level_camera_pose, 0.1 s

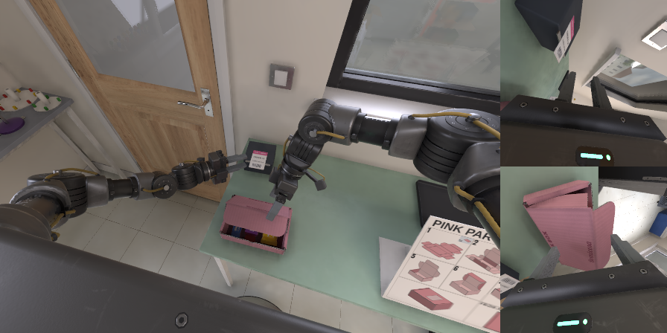R 67 584 300, -35 88 -33, -17 -40 -90, 96. L -26 615 489, 89 15 43, 6 -97 22, 30. Base. Camera 1621, 0 80 60, 100 0 0
R517646325465588467483460410096 L494654372589515543506403522030 B500500500

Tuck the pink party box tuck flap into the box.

R510652323468587462477454414096 L495654373588514545505402520030
